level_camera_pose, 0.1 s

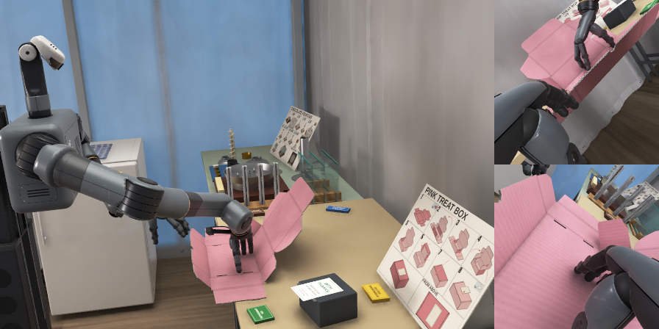R -72 766 1566, 2 100 3, 3 -3 100, 96, tips 17 -12 121, 29 104 124, 6 105 125, -18 105 121. L -320 752 1749, 31 95 -6, -93 31 21, 96, tips 17 12 122, 29 -104 124, 6 -106 124, -18 -105 121. Base. Camera 1562, -2 28 96, 100 6 0
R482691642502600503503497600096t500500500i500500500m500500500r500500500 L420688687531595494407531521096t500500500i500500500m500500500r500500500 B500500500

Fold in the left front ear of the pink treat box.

R481695641501600503502497600085t498505501m500494502 L425690688529596495407529520096r500499500
